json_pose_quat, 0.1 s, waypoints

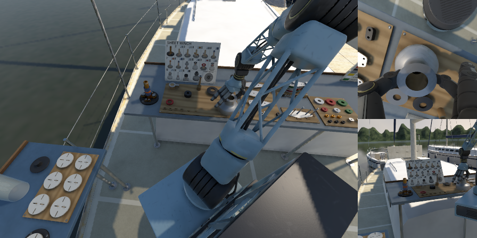R 383 -504 86, 0 0 -100, 34 94 0, 54, tips 0 -41 170, 30 108 170, 0 36 167, -30 111 168. Base. Camera 2 161 771, 50 -34 -79, -56 -83 0
{"arm": {"position": [0.383, -0.504, 0.086], "rotation": [0.002, 0.171, 0.985, 0.000], "gripper": 0.054, "thumb": [0.000, -0.041, 0.170], "index": [0.030, 0.108, 0.170], "middle": [0.000, 0.036, 0.167], "ring": [-0.030, 0.111, 0.168]}, "base": [0.000, 0.000, 0.000]}

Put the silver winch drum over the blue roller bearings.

{"arm": {"position": [0.393, -0.493, 0.126], "rotation": [0.002, 0.177, 0.984, -0.002], "gripper": 0.039, "thumb": [0.000, -0.023, 0.164], "index": [0.030, 0.109, 0.169], "middle": [0.000, 0.011, 0.156], "ring": [-0.030, 0.101, 0.174]}}
